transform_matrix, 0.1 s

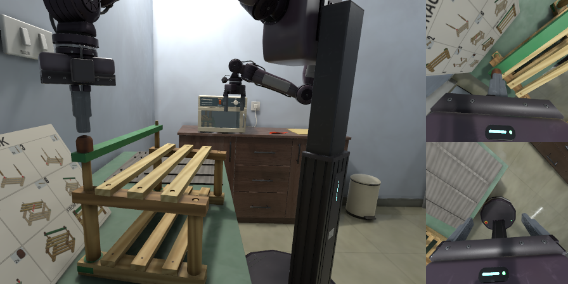R 376 -11 282, 0 0 -100, 0 -100 0, 110. L 11 793 297, -1 0 -100, -9 -100 0, 0. Base. Camera -474 917 367, 72 -67 -21, -67 -74 3
right matrix: 1.000 0.000 -0.002 0.376 0.000 -1.000 -0.004 -0.011 -0.002 0.004 -1.000 0.282; gripper: 0.110
left matrix: 0.996 -0.085 -0.006 0.011 -0.085 -0.996 -0.001 0.793 -0.006 0.002 -1.000 0.297; gripper: 0.000
base: 0.000 0.000 0.000

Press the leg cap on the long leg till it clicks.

right matrix: 1.000 0.000 -0.001 0.375 0.000 -1.000 -0.002 -0.013 -0.001 0.002 -1.000 0.282
left matrix: 1.000 -0.007 -0.007 0.035 -0.007 -1.000 -0.003 0.774 -0.007 0.003 -1.000 0.316; gripper: 0.040
